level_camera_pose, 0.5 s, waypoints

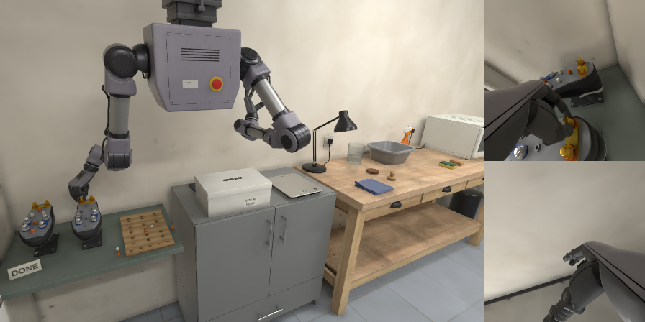R 103 149 1405, 64 -68 34, -73 -41 55, 96, tips 15 -12 123, 26 105 124, 5 106 125, -16 106 122, -40 102 103. L -721 623 1138, 1 100 0, 59 -1 81, 2, tips 14 -33 124, 21 -59 126, 5 -43 70, -11 -40 61, -27 -38 56. Base. Camera 813, 1 34 94, 100 -3 0
R526537601564432534427459555096t500500500i500500500m500500500r500500500l500500500 L320656535501600500559499581002t500500500i500500500m500500500r500500500l500500500 B500500500

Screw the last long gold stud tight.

L319656535500600500599500485000t502488496i499514495m500500495r500499495l500499497
